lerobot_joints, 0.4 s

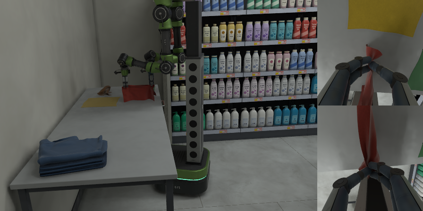R joints -58 -11 117 30 -79 132, 221 101 940, 0 -1 -100, 30 -95 1, 0, tips 0 -6 142, 12 5 144, -12 5 144. L joints 2 -9 115 38 -92 112, 420 165 939, 0 0 -100, 30 -96 0, 0, tips 0 6 142, 12 -5 144, -12 -5 144. Torso joints 740. Base. Camera -415 2246 1452, 25 -92 -30, -97 -25 -4
{"right_j1.pos": -57.8, "right_j2.pos": -11.4, "right_j3.pos": 117.1, "right_j4.pos": 29.8, "right_j5.pos": -79.3, "right_j6.pos": 131.6, "right_grip.pos": 0, "right_thumb_x.pos": 0.0, "right_thumb_y.pos": -5.8, "right_thumb_z.pos": 141.7, "right_index_x.pos": 11.5, "right_index_y.pos": 4.7, "right_index_z.pos": 144.1, "right_middle_x.pos": -11.5, "right_middle_y.pos": 4.8, "right_middle_z.pos": 143.6, "left_j1.pos": 2.0, "left_j2.pos": -9.1, "left_j3.pos": 114.9, "left_j4.pos": 38.5, "left_j5.pos": -92.5, "left_j6.pos": 111.5, "left_grip.pos": 0, "left_thumb_x.pos": 0.0, "left_thumb_y.pos": 6.4, "left_thumb_z.pos": 141.9, "left_index_x.pos": 11.5, "left_index_y.pos": -5.3, "left_index_z.pos": 143.8, "left_middle_x.pos": -11.5, "left_middle_y.pos": -5.2, "left_middle_z.pos": 143.9, "t1.pos": 740.2, "forward.pos": 0.0, "left.pos": 0.0, "turn_left.pos": 0.0}

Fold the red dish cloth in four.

{"right_j1.pos": -58.5, "right_j2.pos": -10.6, "right_j3.pos": 117.2, "right_j4.pos": 29.5, "right_j5.pos": -79.7, "right_j6.pos": 132.7, "right_grip.pos": 0, "right_thumb_x.pos": 0.0, "right_thumb_y.pos": 13.7, "right_thumb_z.pos": 129.6, "right_index_x.pos": 11.5, "right_index_y.pos": -11.0, "right_index_z.pos": 135.4, "right_middle_x.pos": -11.5, "right_middle_y.pos": -9.9, "right_middle_z.pos": 136.0, "left_j1.pos": 3.0, "left_j2.pos": -8.9, "left_j3.pos": 115.6, "left_j4.pos": 38.6, "left_j5.pos": -93.7, "left_j6.pos": 111.4, "left_grip.pos": 0, "left_thumb_x.pos": 0.0, "left_thumb_y.pos": -13.3, "left_thumb_z.pos": 130.1, "left_index_x.pos": 11.5, "left_index_y.pos": 10.5, "left_index_z.pos": 135.8, "left_middle_x.pos": -11.5, "left_middle_y.pos": 10.5, "left_middle_z.pos": 135.9, "t1.pos": 740.2, "forward.pos": 0.0, "left.pos": 0.1, "turn_left.pos": 0.0}
